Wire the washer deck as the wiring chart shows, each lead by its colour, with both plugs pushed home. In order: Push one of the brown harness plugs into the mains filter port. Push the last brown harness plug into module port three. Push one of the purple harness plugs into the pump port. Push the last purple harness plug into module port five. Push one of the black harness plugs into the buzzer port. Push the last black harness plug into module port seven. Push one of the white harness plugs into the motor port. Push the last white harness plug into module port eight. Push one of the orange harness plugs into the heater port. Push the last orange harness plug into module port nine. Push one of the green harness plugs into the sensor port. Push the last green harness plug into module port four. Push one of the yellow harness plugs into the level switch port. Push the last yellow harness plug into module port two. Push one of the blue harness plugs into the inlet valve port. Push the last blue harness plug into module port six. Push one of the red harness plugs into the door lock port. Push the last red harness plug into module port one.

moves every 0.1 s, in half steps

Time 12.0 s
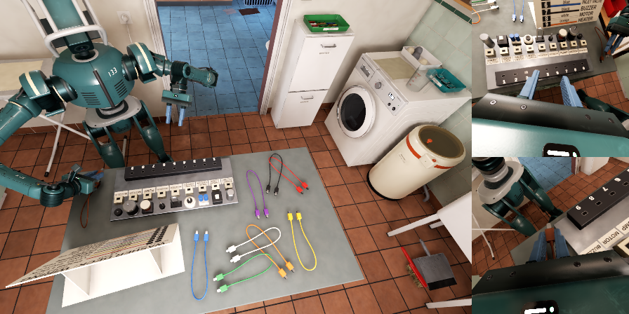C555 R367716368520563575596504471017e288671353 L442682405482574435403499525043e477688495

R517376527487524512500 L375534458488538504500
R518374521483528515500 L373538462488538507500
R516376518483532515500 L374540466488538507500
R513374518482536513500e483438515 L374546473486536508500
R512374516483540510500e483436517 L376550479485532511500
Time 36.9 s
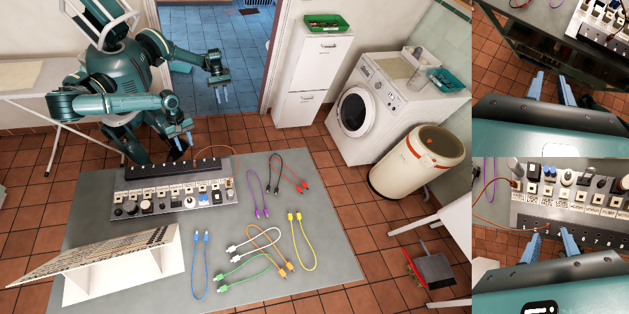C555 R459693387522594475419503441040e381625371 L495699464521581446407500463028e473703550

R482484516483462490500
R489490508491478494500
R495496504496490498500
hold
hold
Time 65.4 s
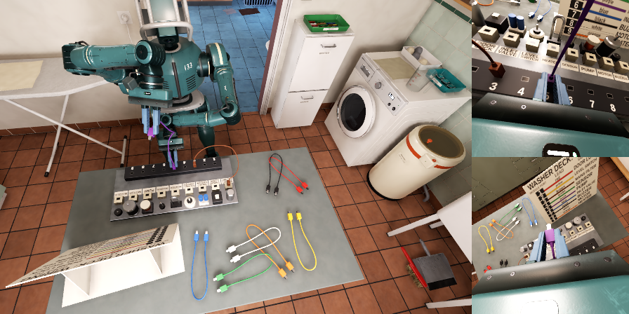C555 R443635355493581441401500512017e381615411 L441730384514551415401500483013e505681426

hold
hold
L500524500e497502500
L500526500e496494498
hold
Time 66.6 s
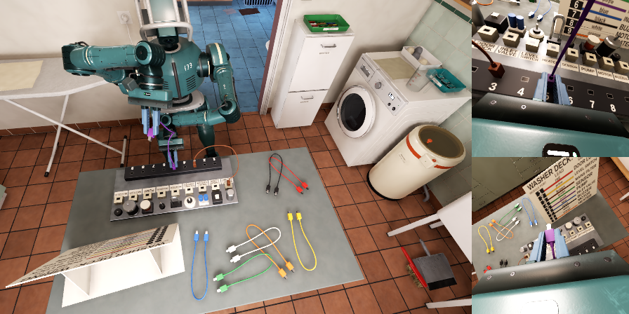C555 R443635355493581441401500512017e381615411 L441730384514552415401500483013e504677425

L500496503
hold
L500496503
hold
L500496503500500500515
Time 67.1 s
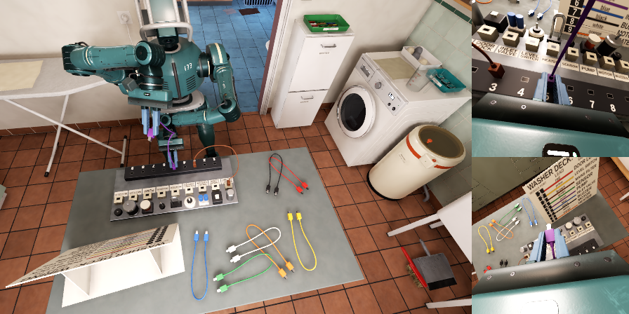C555 R443635354493581441401500512017e381615411 L441730384514553416401500484013e504675425

hold
hold
hold
L500498500
L497492510e493482498
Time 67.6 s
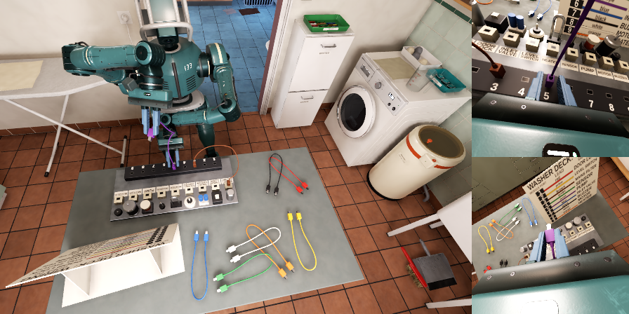C555 R443635355493581441401500512017e381615411 L441729385514553416401500484028e504675425

L495482521e486458495
R497504500502502499500 L495466534e480442497
R493510500505504496500 L500452540502498499500e480424500
R484532502515516494500 L517434530506492498500e498414507
R474556505526528488500 L539418513509486498500e525426514
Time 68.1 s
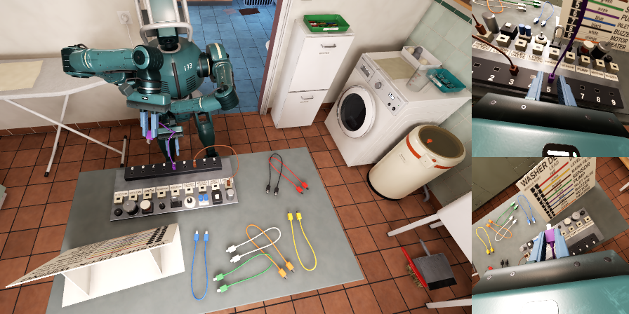C555 R441640355491585449402502521017e380616410 L443716393517555418402501480028e500658425

R464578504536538481500 L562412499513482498500
R459588505541544478500 L576412492516480498500
R459594505542546476500 L588424488518480501500
R459596505542546476500 L598438488519480506500
R461598501541546475500 L606454489521482509500
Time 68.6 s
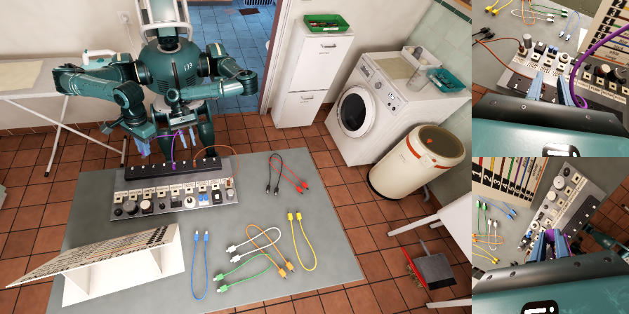C555 R430664356498599486420507560017e371628402 L465696390529567432407504464028e521646433

R463598497539546472500 L610466491521484512500
R465598493536546468500 L612478494519484513500
R467598492534546468500 L609484500517484513500e583502566
R469600488530546466500 L604482503511486509500
R471600484527548463500e429568508 L598478505508488507500
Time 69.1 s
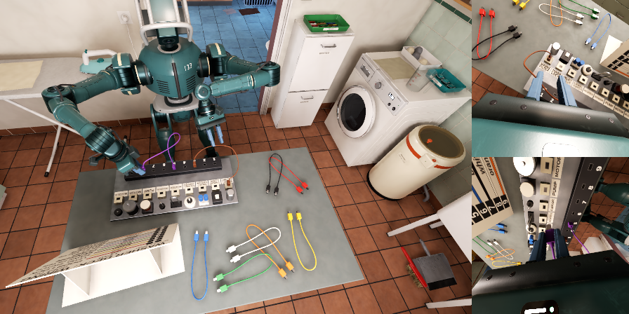C555 R422689354525596511451503587017e354647398 L492691390529579446412501453028e545646450

R473598480522546462500 L589474509504490505500
R475598479517542463500 L578472512501492502500
R481596484510532470500 L555478511500494500500
R487590489504520482500 L532484506499496498500
R495570494500510493500 L514492502
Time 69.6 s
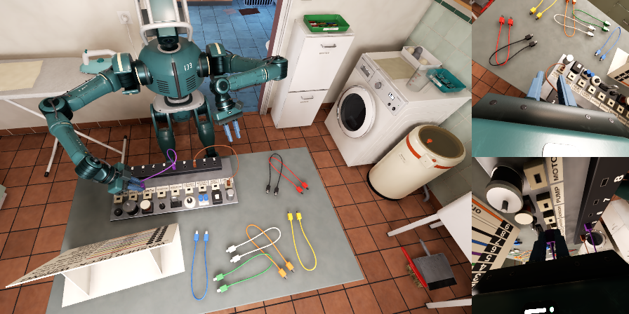C555 R416717349556583510483500599017e340664402 L510684392531581449415500448028e555647462

R499546498
R500522500500500500500
hold
hold
hold
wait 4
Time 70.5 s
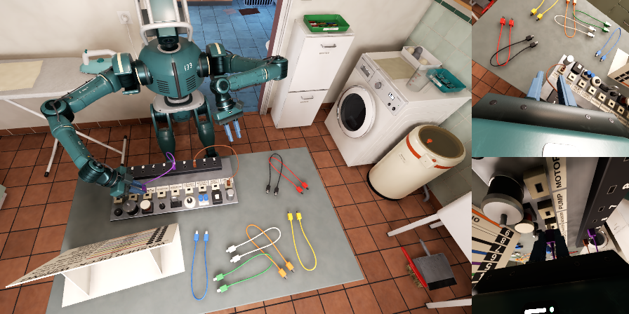C555 R416721349556582509484500599017e339666402 L510684392531580449415500447028e555647463

R500514500
R498528501
R497532502
R498528501
R498522501
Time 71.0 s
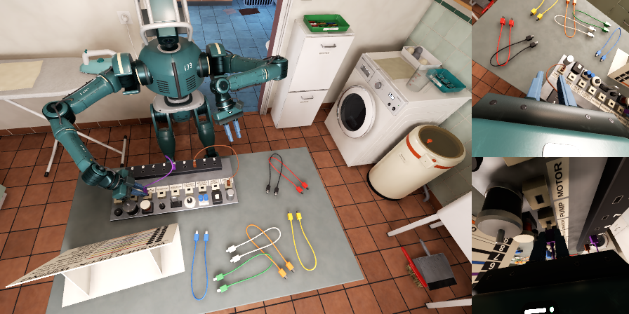C555 R416728350556582509484500599017e340669402 L510684392531580449415500447028e555647463

R500518500
R500516500
R500514500
R500512500
hold
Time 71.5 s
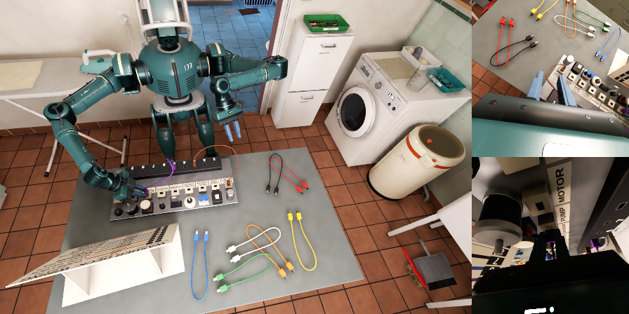C555 R416731350556582509484500599017e340670402 L510684392531580449415500447028e555647463

hold
R502512499
R500520500
R500526500
R500530500
R501528502
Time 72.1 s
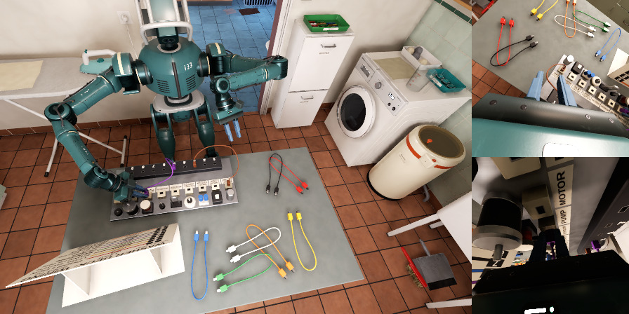C555 R416732350557582509483500599017e340671402 L510684392531580449415500447028e555647463

L500502497
hold
hold
R501516502
R501510502
R501502502
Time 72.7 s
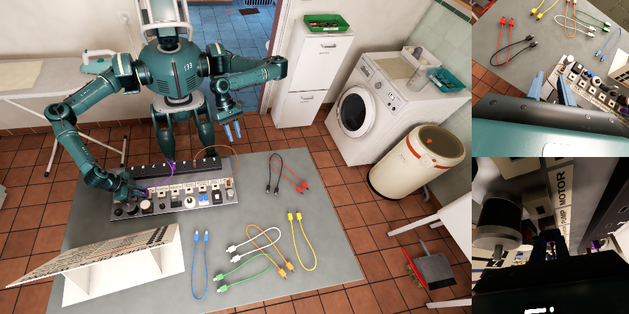C555 R416732350557582509484500599017e340671402 L510684392531580449415500447028e555647463

R501498502
R500496500
hold
hold
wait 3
R500496500500500500513
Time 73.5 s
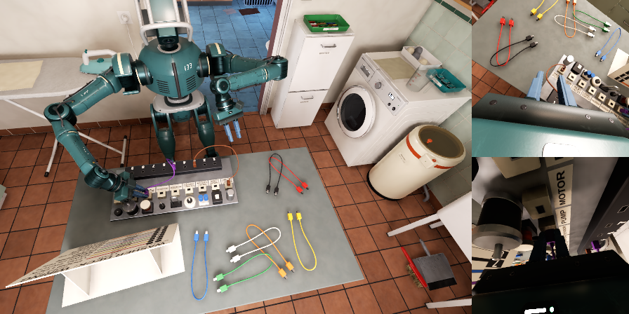C555 R416732350556582509484500599017e340671402 L510684392531580449415500447028e555647463

hold
hold
hold
R497496500
R492486499
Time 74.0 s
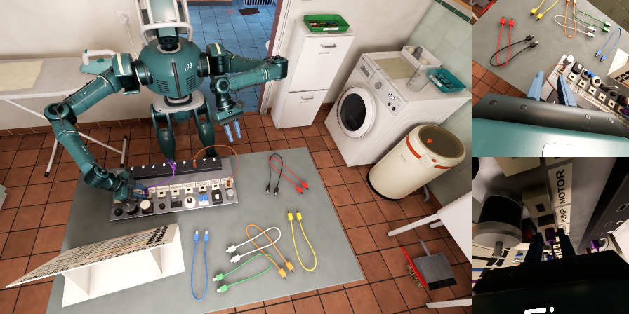C555 R416731350556582509484500599030e340670402 L510684392531580449415500447028e555647463

R486468498
R480448497
R483426497e490464507
R491410502500496503500e495458506
R502412509498488507510
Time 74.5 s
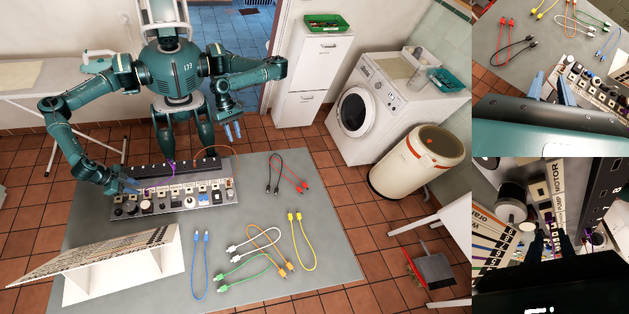C555 R412715349555583509483500599030e337663404 L510684392531580449415500447028e555647463

R510430520495476516500
R516448528489462525500
R519462536482454530500
R516468538478450531500
R510472537475448531500
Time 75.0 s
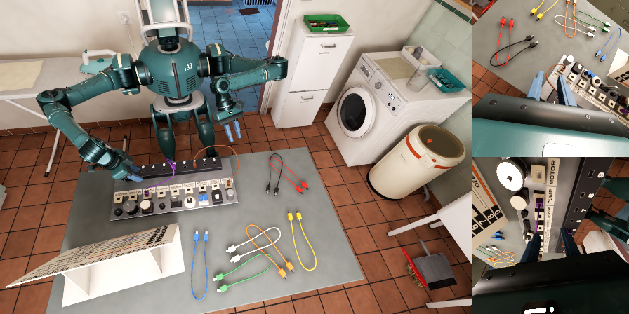C555 R416701357531594513450505586040e344653401 L510684392531580449415500447028e555647463

R506474535473448527500
R505474534472448526500
R504472532469448522500
R505472531468448521500
R507470530467448519500e503466510
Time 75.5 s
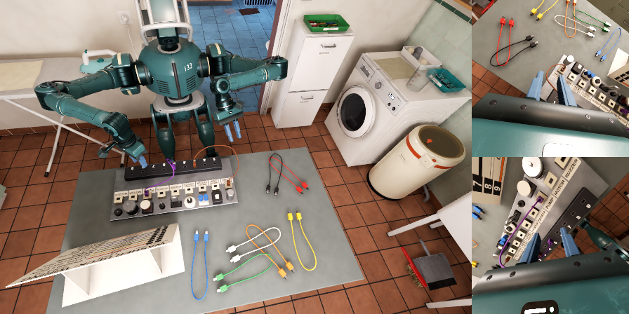C555 R417693366505600494414508551040e347645402 L510684392531580449415500447028e555647463

R511468529466448518500
R517464527466450518500
R523462525465450516500
R524464522469456512500
R517474517479468508500
